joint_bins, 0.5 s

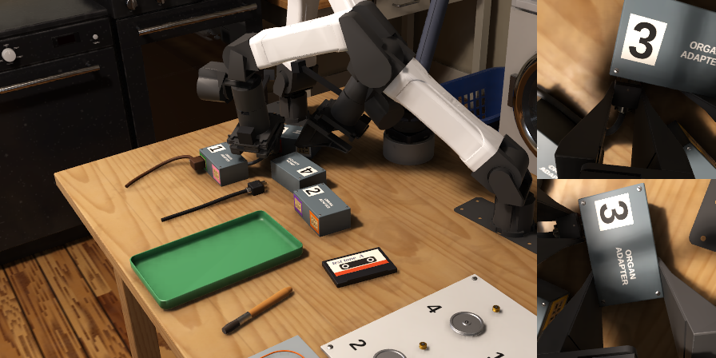R joints 85 13 123 69 107 -30, 143 -149 35, 25 -44 -86, -87 -49 -1, 60. L joints 62 52 55 72 76 94, 214 -173 25, -21 -14 -97, -53 85 -1, 24. Camera 938 919 682, -48 -73 -49, -81 58 -7

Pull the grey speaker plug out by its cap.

128 127 128 128 128 128 169 126 133 120 133 132 119 48
